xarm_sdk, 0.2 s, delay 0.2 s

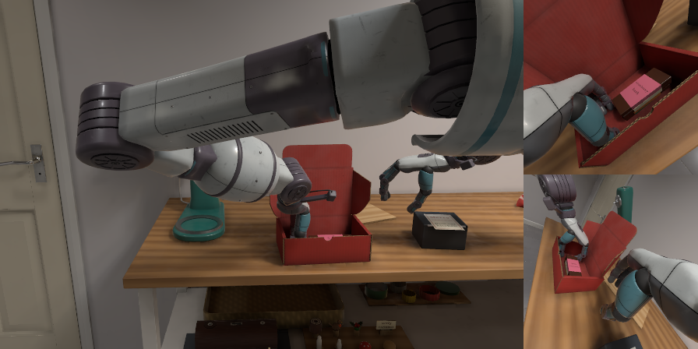R 571 51 144, 18 25 -95, 53 79 31, 54, tips 21 21 153, 30 95 154, 6 95 155. L 542 327 23, -1 -1 -100, -99 11 1, 42, tips 21 -26 153, 30 -89 154, 6 -88 154. Base. Camera -494 439 506, 97 -1 -26, -1 -100 -1
right.set_servo_cartesian([570.5, 50.5, 144.2, 161.9, 0.4, 145.7])
right.set_gripper_position(388)
right.move_thumb(21.5, 20.6, 153.1)
right.move_index(29.9, 95.5, 154.4)
right.move_middle(6.0, 95.1, 154.8)
left.set_servo_cartesian([542.0, 327.0, 22.7, 179.7, -0.7, -96.5])
left.set_gripper_position(300)
left.move_thumb(20.7, -25.9, 153.0)
left.move_index(30.0, -88.5, 154.0)
left.move_middle(5.9, -88.2, 154.0)
base.move(0.0, 0.0, 0.0)

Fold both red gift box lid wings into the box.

right.set_servo_cartesian([572.8, 51.6, 142.3, 162.0, 0.3, 145.7])
right.set_gripper_position(387)
right.move_index(30.1, 95.6, 154.5)
right.move_middle(6.0, 95.3, 154.8)
left.set_servo_cartesian([541.1, 329.0, 17.5, 180.2, -0.3, -96.0])
left.set_gripper_position(237)
left.move_thumb(21.6, -32.5, 152.6)
left.move_index(30.0, -85.3, 154.0)
left.move_middle(5.9, -87.8, 154.0)
base.move(-0.1, 0.1, 0.0)
